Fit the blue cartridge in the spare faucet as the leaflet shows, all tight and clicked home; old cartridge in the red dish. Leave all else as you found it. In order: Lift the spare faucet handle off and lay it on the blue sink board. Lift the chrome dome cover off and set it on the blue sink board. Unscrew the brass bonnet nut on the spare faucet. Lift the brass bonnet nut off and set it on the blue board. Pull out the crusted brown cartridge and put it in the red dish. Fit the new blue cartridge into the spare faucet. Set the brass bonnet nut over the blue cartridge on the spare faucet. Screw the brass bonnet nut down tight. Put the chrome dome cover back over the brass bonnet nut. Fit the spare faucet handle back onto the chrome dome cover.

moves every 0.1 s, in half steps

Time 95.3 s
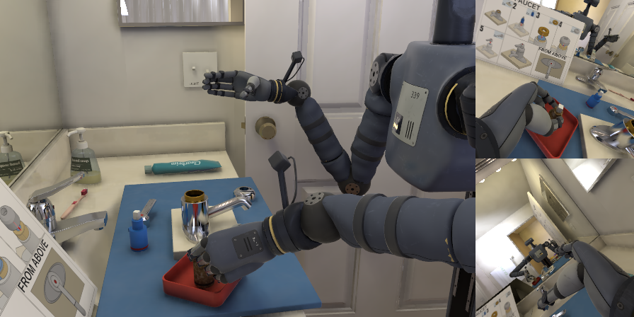C519 R491542523440505420423470556096t515488623i521606624m504606625r487607622l472604602e583616548 L485595412454558567582499557010t515470624i515435625m507455562r490457556l478458551e578547335

L500496500t500504500i500496500
L502494496t500507500i500495500m500501505r500502504l500501502
L505490493m500501506r500501503l501502505
L510480485i500497500m500500506r500502507l500501504
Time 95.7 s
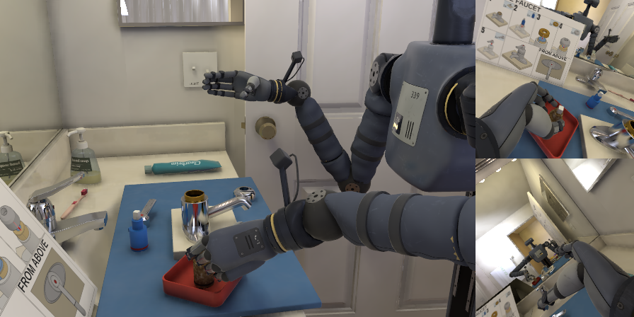C519 R491542523440505420423470556096t515488623i521606624m504606625r487607622l472604602e583616548 L486594411454558567582499557019t515477624i515430625m507456567r490458559l478460554e579546335

L515470480t500502501m500500506r500500504
L517466478m500500506r500500504l500500502
L515468480r500500502
L510478485r500500502
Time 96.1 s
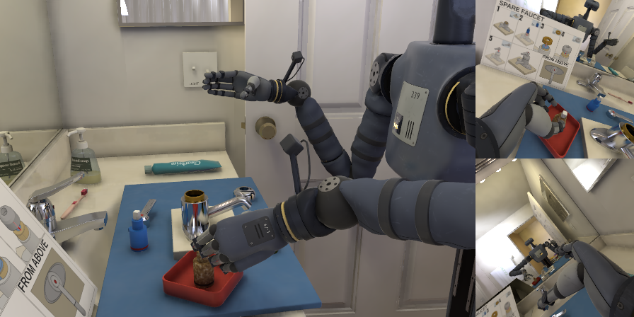C519 R491542523440505420423470556096t515488623i521606624m504606625r487607622l472604602e583616548 L489587406453558567582500557021t515478625i515428625m507456574r490459564l478460557e586542333

L505488491r500500502l501500502
Lr500500502
hold
Lr500501501l500501501
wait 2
Lt500504500i500495501m499500504
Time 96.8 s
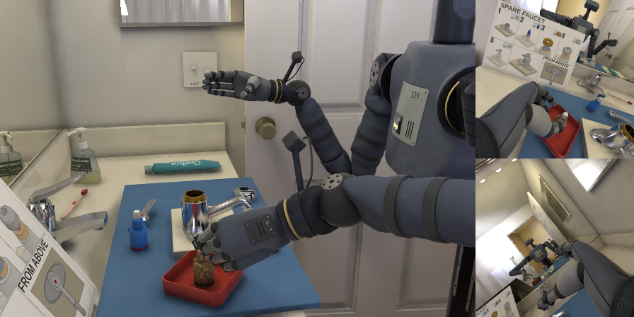C519 R491542523440505420423470556096t515488623i521606624m504606625r487607622l472604602e583616548 L490586405454558567582499557021t515478625i515428625m507456574r490460566l478461559e588542332

Lt500514501i500484502m499496522
Lt500525500i503477501m498474543
Lt500529498i506474498m497449545
Lt500521497i506481497m499450528
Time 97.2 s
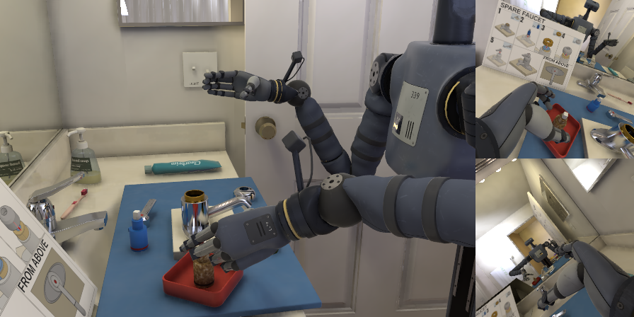C519 R491542523440505420423470556096t515488623i521606624m504606625r487607622l472604602e583616548 L490586405454558567582499557079t515505625i519401626m503422623r490460566l478461559e588542332

Li506490498m503461508
Lm503481500
Li502499500
hold
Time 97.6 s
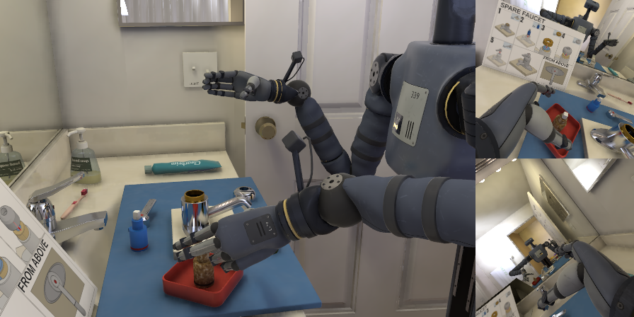C519 R491542523440505420423470556096t515488623i521606624m504606625r487607622l472604602e583616548 L490586405454558567582499557096t515512623i524395624m506394625r490460566l478461559e588542332

L495498507496500498500t500486502i500508501m500510500
L484498518491500493500t500482502i500513501m500512500
L468496532483500488500m500512500e431494515
L456496547476500483500t500489500m500512500
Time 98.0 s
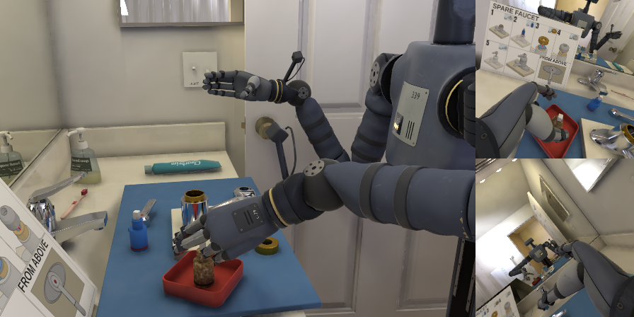C519 R491542523440505420423469556096t515488623i521606624m504606625r487607622l472604602e583616548 L485586410458567561582499557073t515495625i523408626m506407625r490460566l478461559e580542334

L451496554470500480500t500489500i500507499m500512500
L450498556468498480500t500494500i500510500m500512500
L450496556470498480500t500496500i500511500m500505500
L450496556470500480500t500498500i500504500m500504500
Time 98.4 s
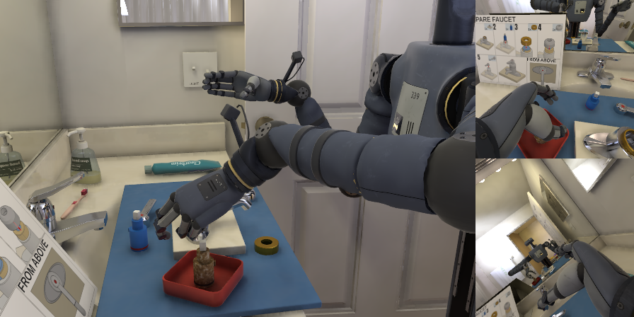C519 R491542523440505420423470556096t515488623i521606624m504606625r487607622l472604602e583616548 L474586421469584544581499558054t515487625i524419626m506419625r490460566l478461559e556538345

L451498554470500480500t500502500m500501500
L451498554470498480500t500496500i500501500m500504500r500500499
L450498556470498480500t500498500i500503500m500501500r501500500e417464598
L450498556470500480500t500494499m500503499r500500499e424468607
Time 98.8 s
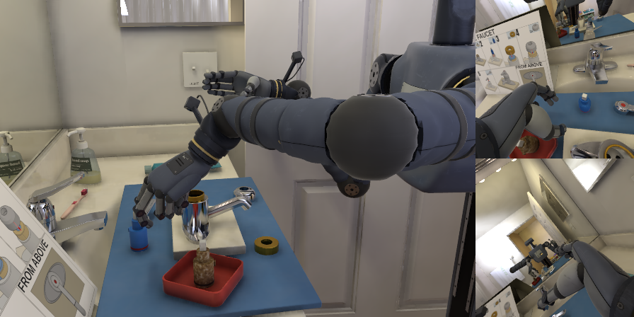C519 R491542523440505420423470556096t515488623i521606624m504606625r487607622l472604602e583616548 L464586432484596524581499559049t515485625i523420626m506422625r490460566l478461559e536532363

L448496556470500480500t500500499m500499500r500500501
L448498556470500480500t500501500m500499500
L455500549472498482500
L465500540479498487500
